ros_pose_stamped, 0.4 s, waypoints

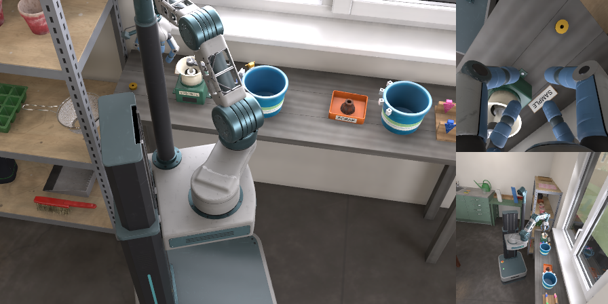R -38 546 165, 0 0 -100, 41 91 0, 54, tips 0 -36 157, 36 0 157, 0 36 157, -36 0 158. Base. Camera -66 -921 1494, 11 61 -79, 98 -19 -1
pose: {position: {x: -0.0376, y: 0.5463, z: 0.1650}, orientation: {x: 0.210, y: 0.978, z: -0.002, w: 0.001}}
gripper: {position: 0.0536}
thumb: {thumb_x: 0.0000, thumb_y: -0.0364, thumb_z: 0.1575}
index: {index_x: 0.0364, index_y: 0.0000, index_z: 0.1575}
middle: {middle_x: 0.0000, middle_y: 0.0363, middle_z: 0.1572}
ring: {ring_x: -0.0362, ring_y: 0.0000, ring_z: 0.1576}
base: {forward: 0.0000, left: 0.0000, turn_left: 0.000}

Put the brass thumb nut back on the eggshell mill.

pose: {position: {x: -0.1045, y: 0.5693, z: 0.1150}, orientation: {x: -0.086, y: 0.996, z: 0.002, w: -0.001}}
gripper: {position: 0.0538}
thumb: {thumb_x: 0.0000, thumb_y: -0.0366, thumb_z: 0.1575}
index: {index_x: 0.0356, index_y: 0.0000, index_z: 0.1575}
middle: {middle_x: 0.0000, middle_y: 0.0359, middle_z: 0.1571}
ring: {ring_x: -0.0355, ring_y: 0.0000, ring_z: 0.1576}
base: {forward: 0.0006, left: 0.0000, turn_left: 0.000}
